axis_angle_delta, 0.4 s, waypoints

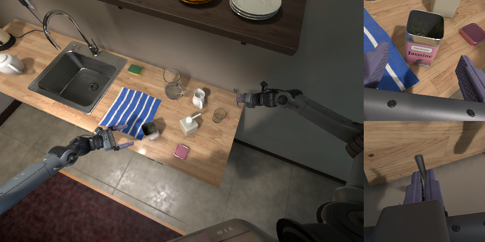R 536 -469 119, 53 23 -82, 29 86 43, 7. L 489 201 151, 15 -87 -47, -99 -17 0, 94. Base. Camera 214 -15 880, 35 -10 -93, -28 -96 0

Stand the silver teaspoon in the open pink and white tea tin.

right position: -0.3 7.1 7.4; rotation: 0.64 0.40 -0.66 25.5; gripper: 0.0
left position: 0.0 0.0 0.0
base: 0.0 0.0 0.0
